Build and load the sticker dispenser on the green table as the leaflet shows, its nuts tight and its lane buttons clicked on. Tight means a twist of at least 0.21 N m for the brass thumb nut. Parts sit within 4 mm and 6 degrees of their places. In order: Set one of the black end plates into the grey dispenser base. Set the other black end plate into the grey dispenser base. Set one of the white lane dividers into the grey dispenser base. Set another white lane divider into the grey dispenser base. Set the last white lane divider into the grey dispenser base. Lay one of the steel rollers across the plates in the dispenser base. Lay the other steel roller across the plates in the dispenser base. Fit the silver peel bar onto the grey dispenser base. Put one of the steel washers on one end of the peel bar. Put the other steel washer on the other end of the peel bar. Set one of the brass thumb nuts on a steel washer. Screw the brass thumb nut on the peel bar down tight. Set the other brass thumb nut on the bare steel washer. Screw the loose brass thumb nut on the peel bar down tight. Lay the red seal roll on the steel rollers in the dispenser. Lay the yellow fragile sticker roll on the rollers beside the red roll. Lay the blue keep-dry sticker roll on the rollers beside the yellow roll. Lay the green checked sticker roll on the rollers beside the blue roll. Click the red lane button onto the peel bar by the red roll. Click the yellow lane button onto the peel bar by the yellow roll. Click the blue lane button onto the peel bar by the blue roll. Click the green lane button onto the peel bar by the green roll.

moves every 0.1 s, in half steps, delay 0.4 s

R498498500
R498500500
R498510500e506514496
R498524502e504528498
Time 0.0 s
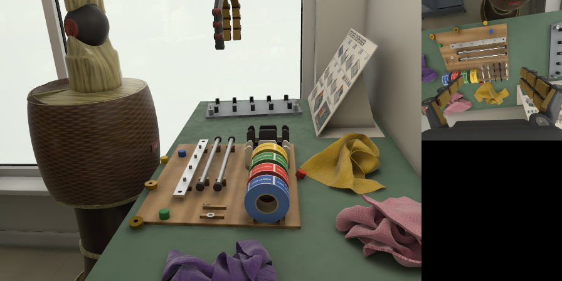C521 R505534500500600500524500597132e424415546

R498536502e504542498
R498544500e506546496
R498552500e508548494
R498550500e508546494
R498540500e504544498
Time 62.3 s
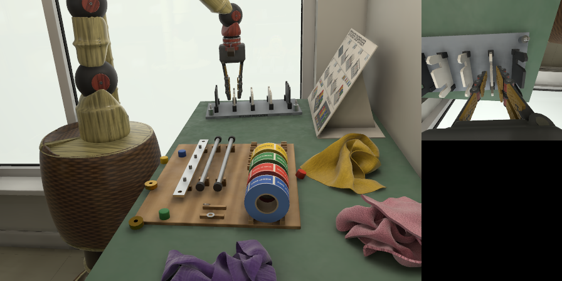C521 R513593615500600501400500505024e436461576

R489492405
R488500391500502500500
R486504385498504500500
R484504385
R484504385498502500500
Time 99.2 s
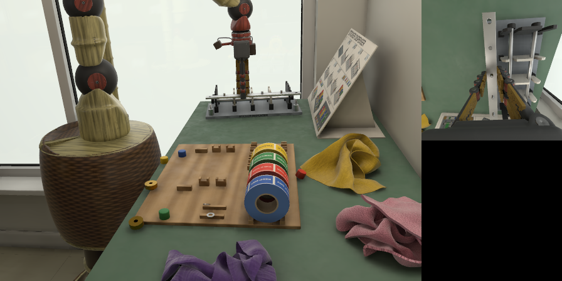C521 R520590595500600500506500600025e437460569

hold
hold
hold
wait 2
R496496496
hold
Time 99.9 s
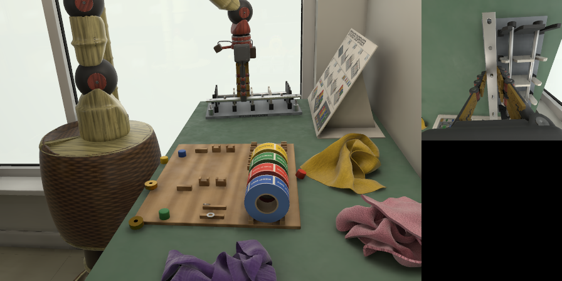C521 R520591595500600501506499600025e438460569

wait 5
R498502500498498500500
R498512500496498502500
R498518500
R498520498
R496520498
R496518498
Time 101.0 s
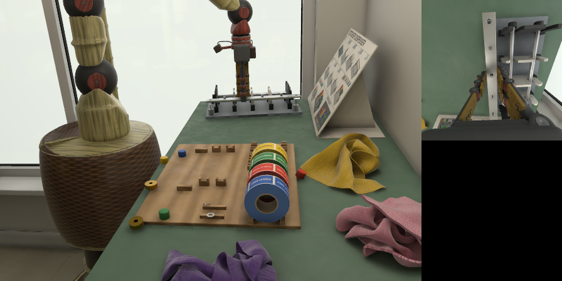C521 R520592594500600500505500600025e439461570

R498510498
hold
hold
hold
R498496500500500500511
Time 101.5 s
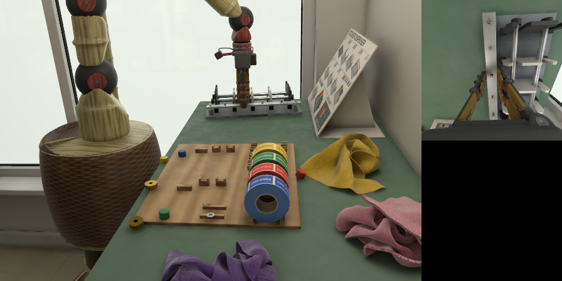C521 R520597594499600499505501600025e442462571

hold
hold
hold
R496496498
hold
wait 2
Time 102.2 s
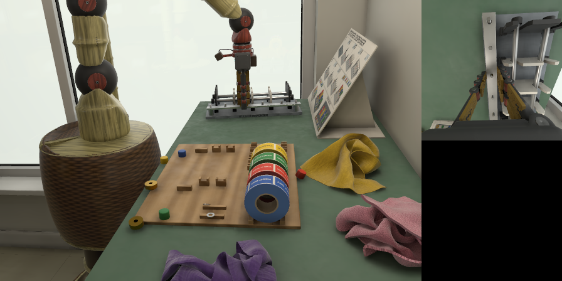C521 R520598595499600499505501600028e442462571

R498492498
R498480498
R498470500
R498468500
R498474500
hold
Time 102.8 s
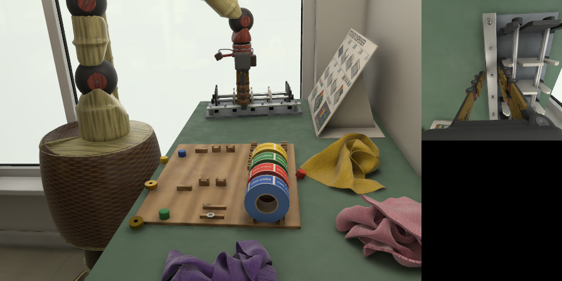C521 R520598594499600499505501600036e442462571

R498494498
hold
hold
R496484496500500498488
R495470490
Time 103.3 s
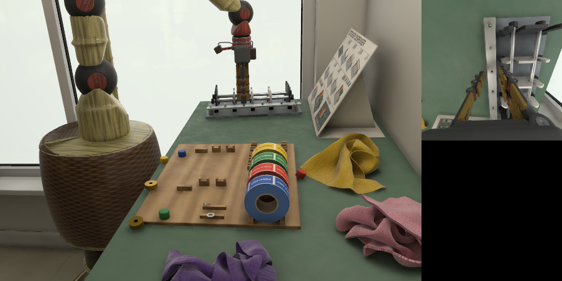C521 R520592595499600499505501600036e439461570

R492464468
R487470441500502500500
R483484413
R480494395500502500500
R478502387500502502500
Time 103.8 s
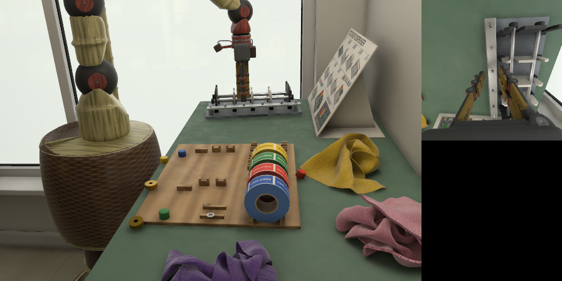C521 R519589593500600499505501600035e435459568

R480500387
R480502387498502500500
R478502387
R476502387498504500500
R478500387
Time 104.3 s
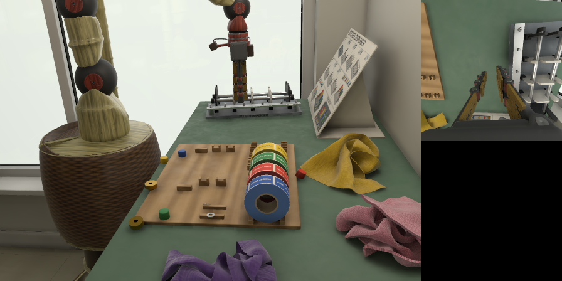C521 R515587569499600500506500600024e429457560

R480500387498502500500
R480502387498502500500
R478502387
R478502387496502500500
R480502385496502500500
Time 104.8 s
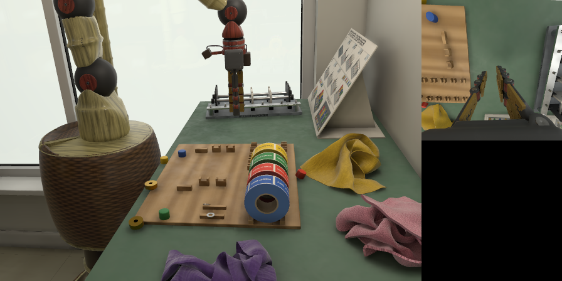C521 R511587543500600501508499600024e427457555

R480500385498502500500
R480500387498502500500
R480502387
R478502387498502500500
R480502387
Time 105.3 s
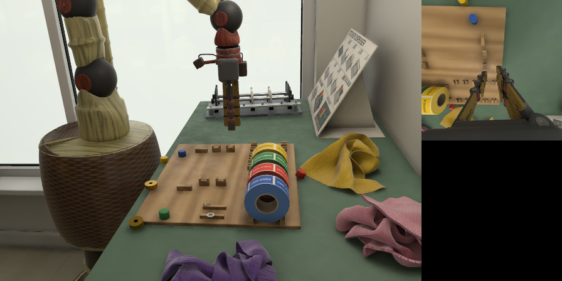C521 R506588514500600500510500600024e428458548

R480500385496502500500
R480502387496502502500
R480502387498504502500
R480502389
R480500387
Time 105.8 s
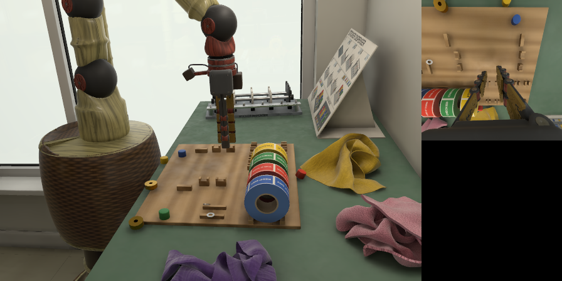C521 R500590481500600501511499599024e433461534

R480500389496502500500
R480500389
R482502391498502500500
R483512403
R486522423498502500500
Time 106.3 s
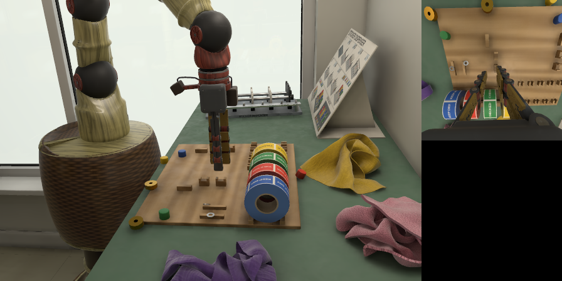C521 R496590455500600501514499599024e436466521

R492528456
R497526482
R500516500
hold
R500496502
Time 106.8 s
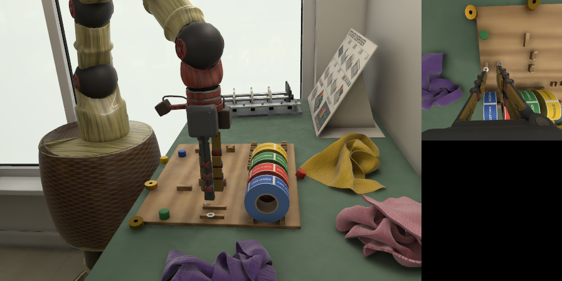C521 R491595427500600501515499599024e440475504

hold
hold
hold
R500496504
R500496506
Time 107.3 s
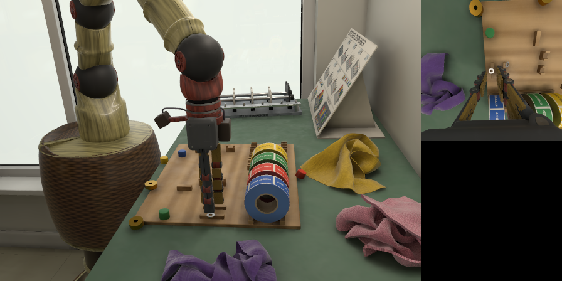C521 R491598426500600500515500599024e440476503

hold
hold
hold
hold
hold
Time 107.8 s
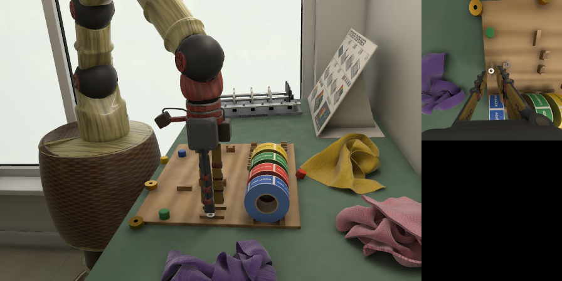C521 R491598427500600500515500599024e440476503

hold
R498508502
R498522502
R498530504
R498526502
R498514502
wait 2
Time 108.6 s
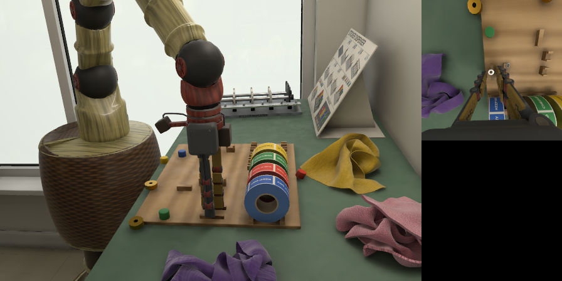C521 R491602427500600500515500599024e441478502

hold
R498498502500500500476
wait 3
R500498504
R500496504
hold
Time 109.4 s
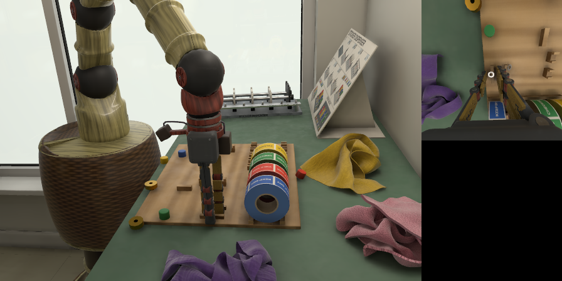C521 R491604427500600500515500599024e441478501

hold
R498494502
R500480502
R500462506
R505434514498502500500
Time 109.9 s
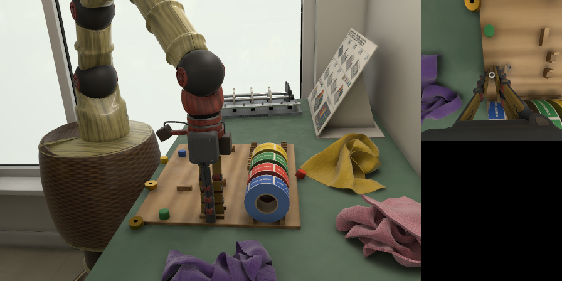C521 R491605427500600500515500599013e441478501

R508414529500506500500
R521410553500514500500
R532426576500520500500
R541452594500524500500
R544476605502526500500
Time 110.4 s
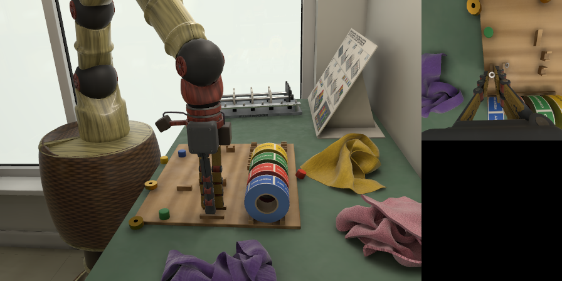C521 R491598428500600500516500599013e440475504

R546492609502526500500
R548496609502526498500
R546500611502528498500
R546500611502528498500
R546500611502528500500
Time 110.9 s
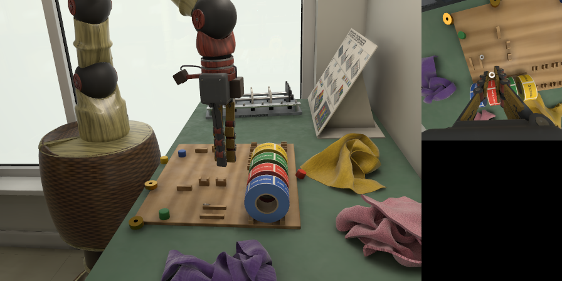C521 R501582450500600499535501594013e438465522

R548498609502528500500
R548500609502528498500
R548500609502526498500
R546500609502526498500
R548498609502528498500
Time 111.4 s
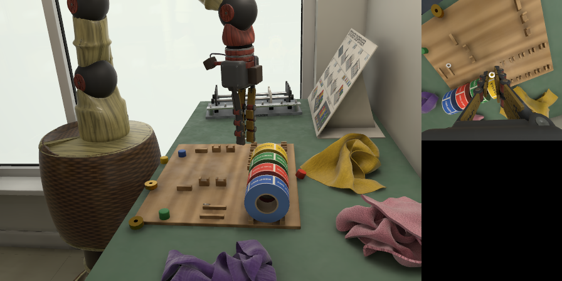C521 R512583475500600499555501583013e439463532

R548500607502528498500
R548500607502528500500
R548500607502528500500
R548500607502528498500
R546500609502528498500
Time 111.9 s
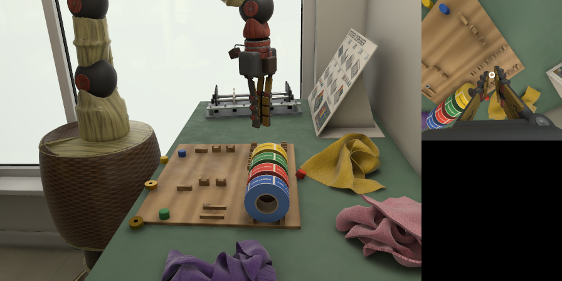C521 R525583503500600499574501567013e441462542

R546500607502528498500
R548498607502526498500
R548498607502526498500
R548500607502528498500
R546500605502528498500
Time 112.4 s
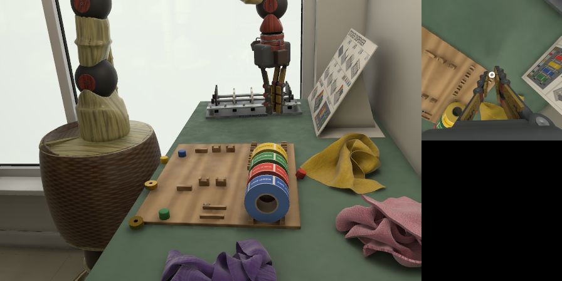C521 R538584531500600499588501547013e447463550

R546500605502528500500
R548498605502528500500
R548498607502526498500
R546500605502526498500
R539508592502524498500
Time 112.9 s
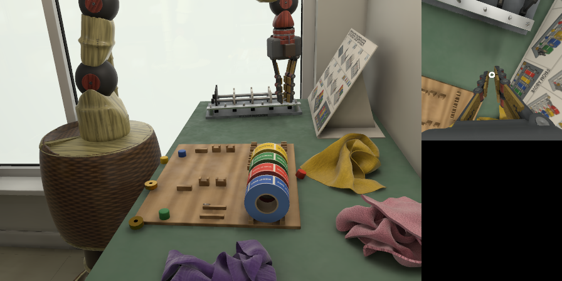C521 R550584559500600499597500524013e456466559

R532518574502520498500
R520526543502512498500
R507528516
R500518502
hold
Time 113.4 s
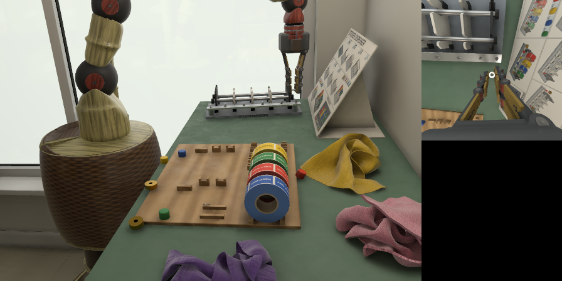C521 R563585586499600499600501500013e467473570

hold
hold
hold
hold
R496496496
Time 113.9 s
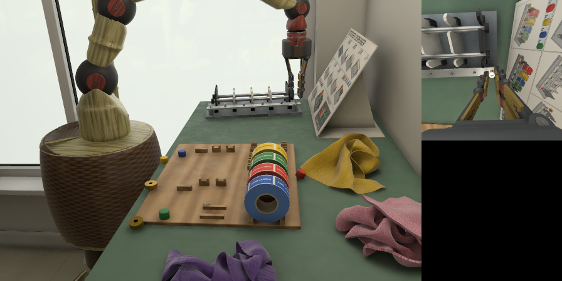C521 R566591593500600500600500495013e471477573

R496496494
hold
hold
hold
hold
hold
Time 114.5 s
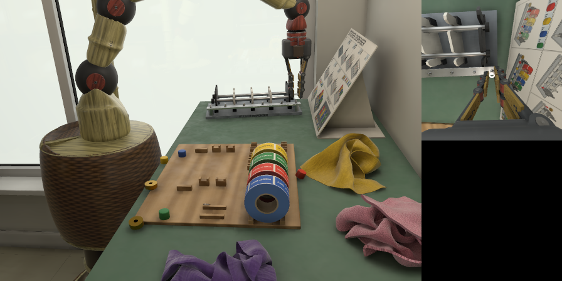C521 R565591592500600500600500495013e471477573

hold
R496508500
R496518500500502500500
R496522500
R498516498
R496508498
R496502498
hold
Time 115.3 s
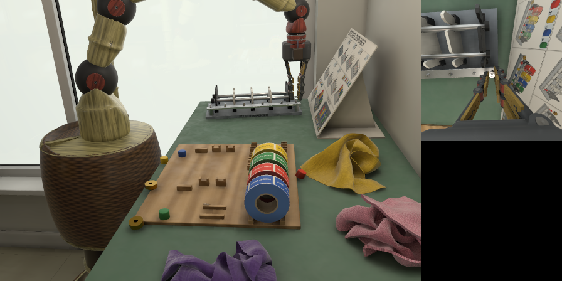C521 R565594592500600500600500494013e472478573

hold
R498498498500500500511
hold
hold
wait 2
R496496500
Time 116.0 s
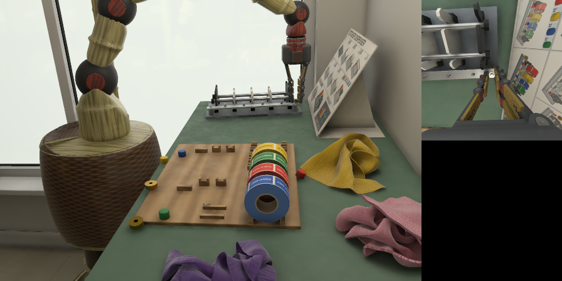C521 R565596592500600500600500494013e472478573

hold
hold
hold
hold
hold
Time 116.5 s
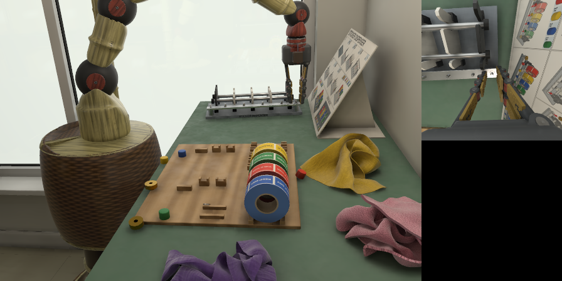C521 R565596592500600500600500494024e472478573

hold
R498490498
R498478498
R498466498
R498464500
R498472500
R498484500
hold
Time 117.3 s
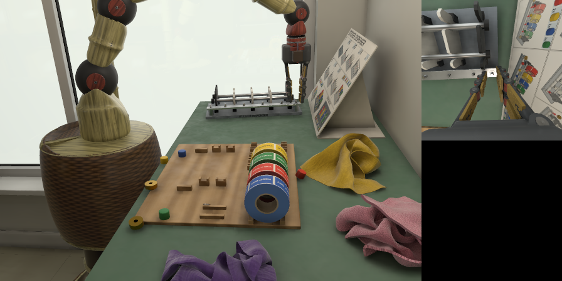C521 R565594592500600500600500494024e471477573

hold
hold
hold
hold
R496482496500498500476
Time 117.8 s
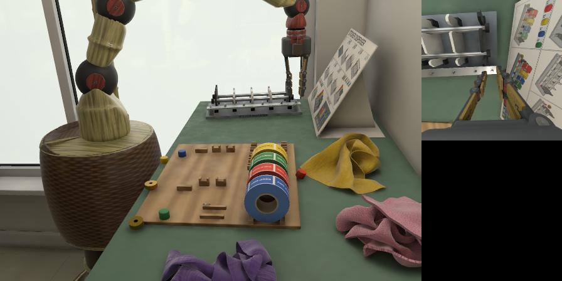C521 R565589592500600500600500494024e470476573

R493468490500494500500
R482464467500482500500
R467474440500466500500
R455486415500452500500
R447496401500442500500
R446504395498438500500
R446506395498438500500
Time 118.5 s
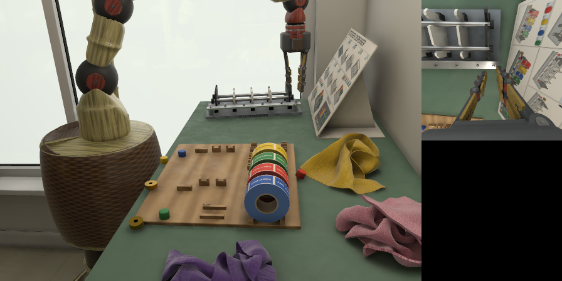C521 R562584586500600500600500507019e466472569

R446504397498438500500
R444504395498436500500
R444504395498436500500
R446504395498436500500
R446506395498436502500
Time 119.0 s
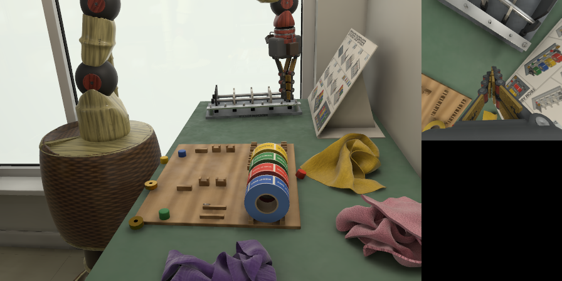C521 R549585560501600500582499557000e454466559

R446504395496438500500
R446504395496438500500
R446502395498436500500
R446504395498436500500
R446504393498436500500
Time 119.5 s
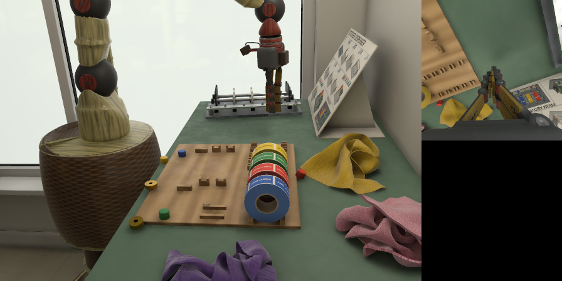C521 R535587533502600500538499592000e445463550

R444506395498438500500
R446506395498438500500
R448504395498436500500
R448504393498436500500
R446504395498436500500
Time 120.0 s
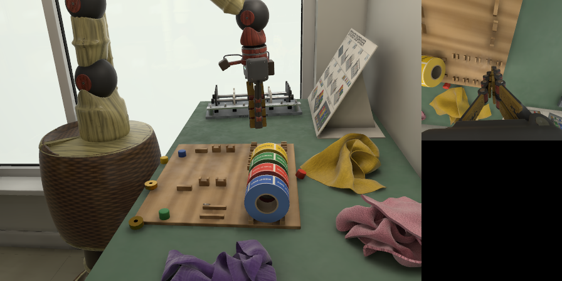C521 R521589505503600501483499598000e439462542

R446504395498438500500
R446504395498438500500
R448504395498436500500
R448504395498436500500
R450504397498438500500
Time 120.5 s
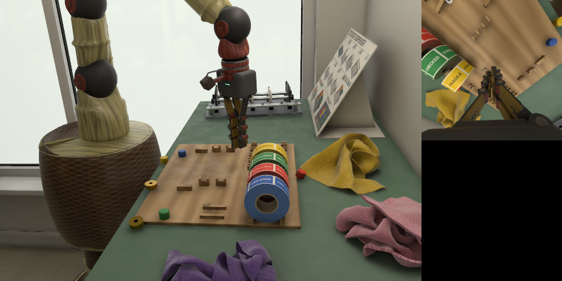C521 R507591478503600503433500574000e437463531

R453514409496444500500
R462522428496454500500
R476530457498472502500
R491528479498488502500
R498520498
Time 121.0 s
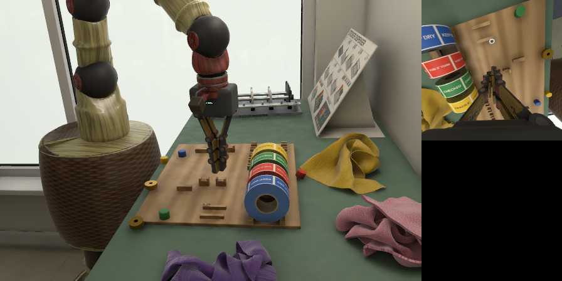C521 R494593452502600504404501528000e436468518

R500504502
hold
hold
hold
hold
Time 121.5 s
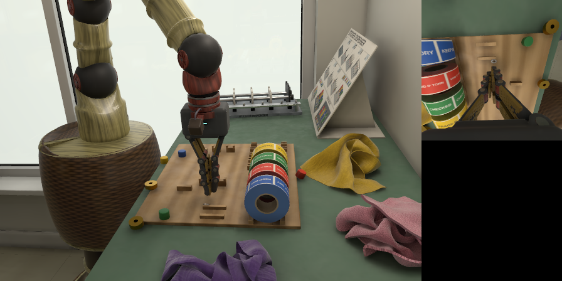C521 R491599446500600504401500515000e438471513

R500496504
R500496506
hold
hold
hold
hold
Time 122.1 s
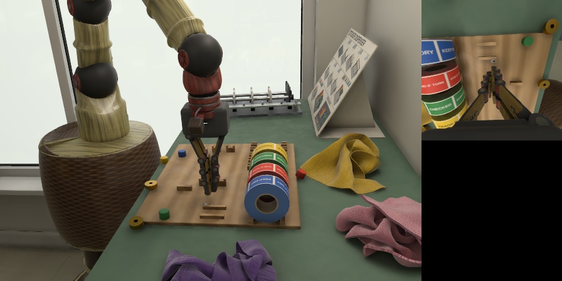C521 R491599446500600503401500516000e438471513

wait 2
R498506502
R496516502
R496522502
R498518502
R500516502
R500512502
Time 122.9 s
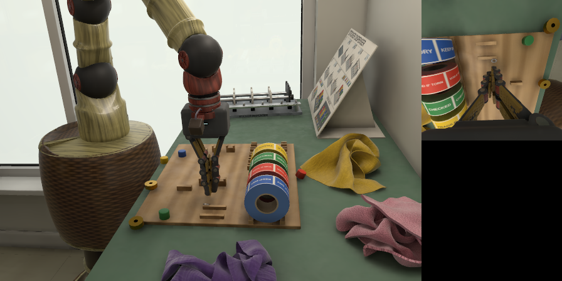C521 R491600446500600503401500516000e438471513

hold
hold
R498502502
hold
hold
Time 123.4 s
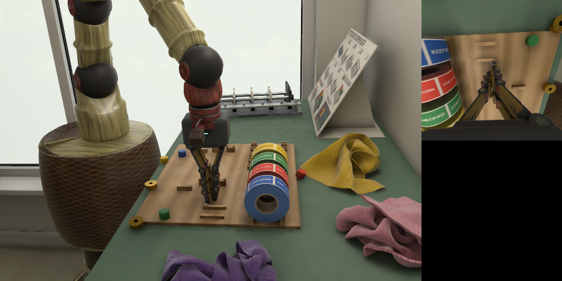C521 R491605446500600503401500516000e439473511

R498500500
R496498498
R496498496
R496498496
R498496496
R498496496
R498492498
R498490498
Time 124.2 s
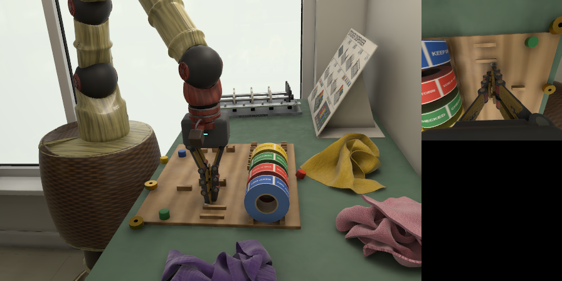C521 R491605445500600503401500516000e439473510

R498488500
R498488500
R498490500
R498492498
R498494500
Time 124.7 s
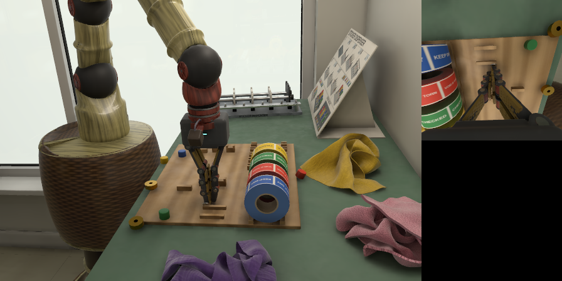C521 R491604444501600503401500516000e439473510

R500494502
R500494506
R500494508
R500490508
R500486508
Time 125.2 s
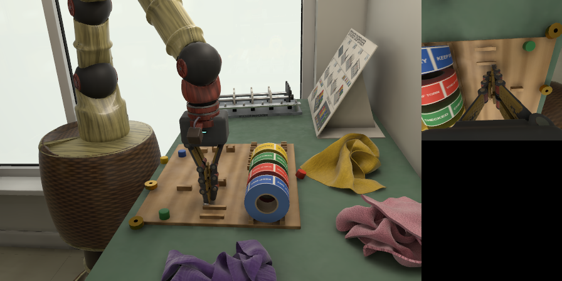C521 R490603443500600503401500516000e439473510

R500482508
R500480506
hold
R498492502
hold
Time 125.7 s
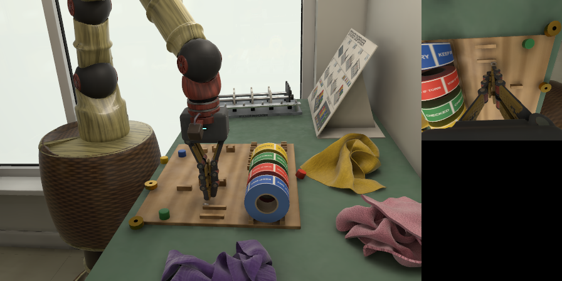C521 R491601445501600503401500516000e438472511

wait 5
R498492502500504500522
R498486502500510500500
R498484504500526500500
R498490506498544500500
R498494506498558500500
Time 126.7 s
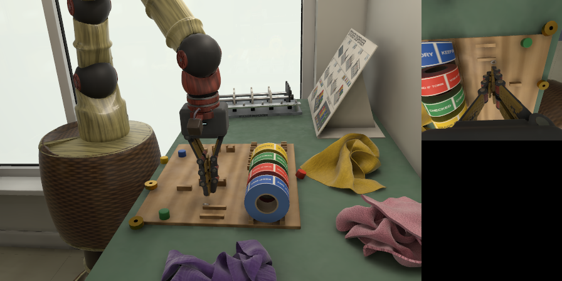C521 R491599445501600503401500516000e438471512

R498496506500568502500
R498496504500572502500
R498498504498572502500
R496500506498572502500
R496500506498572500500
